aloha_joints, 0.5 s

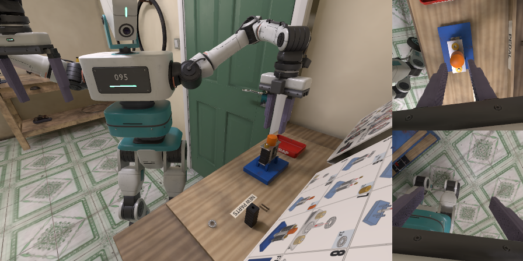R joints 132 44 -87 114 -48 105 -103, 304 -166 1158, 0 0 -100, 0 -100 0, 128. L joints 38 128 -40 112 119 -83 -51, 249 531 1034, 0 0 -100, 73 68 0, 40. Torso joints 342. Camera 784 307 1309, -88 -6 -48, -5 100 -2
[0.656, 2.235, -0.697, 1.954, 2.079, -1.450, -0.892, 0.31, 2.303, 0.766, -1.520, 1.994, -0.836, 1.830, -1.796, 1.00, 0.342]

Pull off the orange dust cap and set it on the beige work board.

[0.668, 2.201, -0.830, 2.007, 1.999, -1.326, -0.867, 0.31, 2.303, 0.767, -1.520, 1.994, -0.836, 1.830, -1.796, 1.00, 0.342]
